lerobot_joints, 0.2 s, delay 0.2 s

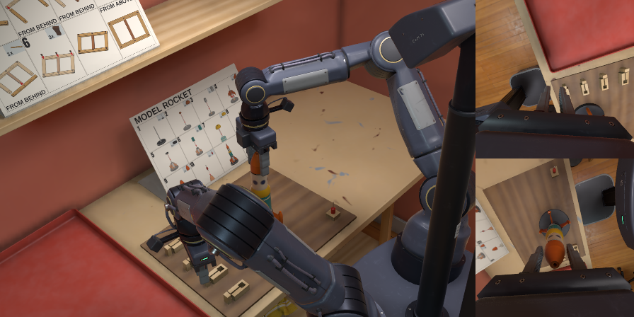R joints -8 43 44 80 -42 86 -20, 460 4 287, 0 0 -100, -97 23 0, 47. L joints 47 14 46 117 -36 58 -93, 369 280 189, 0 -1 -100, 93 -38 1, 17. Torso joints 538. Base. Camera -367 759 1167, 61 -51 -61, -69 -72 -8
{"right_j1.pos": -7.8, "right_j2.pos": 42.9, "right_j3.pos": 43.7, "right_j4.pos": 79.7, "right_j5.pos": -41.6, "right_j6.pos": 86.0, "right_j7.pos": -19.8, "right_grip.pos": 43, "left_j1.pos": 46.8, "left_j2.pos": 14.0, "left_j3.pos": 46.4, "left_j4.pos": 117.0, "left_j5.pos": -35.7, "left_j6.pos": 58.0, "left_j7.pos": -92.8, "left_grip.pos": 16, "t1.pos": 538.4, "forward.pos": 0.0, "left.pos": 0.0, "turn_left.pos": 0.0}

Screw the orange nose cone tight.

{"right_j1.pos": -3.3, "right_j2.pos": 46.6, "right_j3.pos": 53.1, "right_j4.pos": 79.7, "right_j5.pos": -47.8, "right_j6.pos": 89.8, "right_j7.pos": -65.4, "right_grip.pos": 43, "left_j1.pos": 46.8, "left_j2.pos": 14.1, "left_j3.pos": 46.4, "left_j4.pos": 117.1, "left_j5.pos": -35.8, "left_j6.pos": 57.9, "left_j7.pos": -92.8, "left_grip.pos": 16, "t1.pos": 538.7, "forward.pos": 0.1, "left.pos": -0.1, "turn_left.pos": 0.0}
